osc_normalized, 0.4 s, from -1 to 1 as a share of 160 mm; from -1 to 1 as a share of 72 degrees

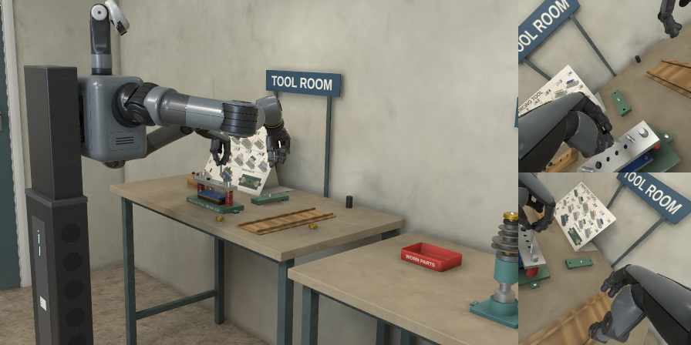R 574 -211 1014, 1 0 -100, 88 47 1, 58, tips 16 9 124, 27 84 125, 6 84 125, -13 40 67. L 532 50 977, 5 0 -100, -100 0 -5, 4, tips 17 -36 123, 24 -57 124, 6 -55 125, -14 -43 56. Base. Camera -763 -1735 1393, 63 75 -20, 77 -64 1

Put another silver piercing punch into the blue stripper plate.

[0.000, 0.000, 0.000, 0.000, 0.000, 0.000, -0.22, 0.000, 0.000, 0.000, 0.000, 0.000, 0.000, 0.000, 0.000, 0.000, 0.000, 0.000, 0.000, -0.003, -0.001, -0.066, 0.003, -0.001, 0.001, 1.00, 0.000, 0.000, 0.000, 0.000, 0.000, 0.000, 0.000, 0.000, 0.000, 0.000, 0.000, 0.000, 0.000, 0.000, 0.000]
